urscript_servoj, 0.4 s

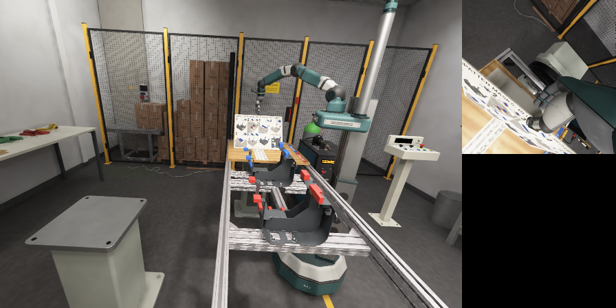R joints 33 58 55 68 36, 601 -313 306, -23 57 -79, 27 -74 -62, 27, tips 16 26 124, 21 67 125, 4 69 125. Torso joints 937. Base. Camera 250 1410 517, 30 -89 -34, -94 -34 5
servoj([0.5766, 1.0084, 0.9666, 1.1909, 0.6265])
rq_move(183)
set_thumb([0.016, 0.026, 0.124])
set_index([0.021, 0.067, 0.125])
set_middle([0.004, 0.069, 0.125])
set_torso([0.937])
set_base([0.000, 0.000, 0.0000])

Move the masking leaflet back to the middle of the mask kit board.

servoj([0.5565, 0.9999, 1.0907, 1.0774, 0.6227])
rq_move(192)
set_thumb([0.015, 0.027, 0.125])
set_middle([0.004, 0.068, 0.126])
set_base([0.000, 0.000, 0.0002])
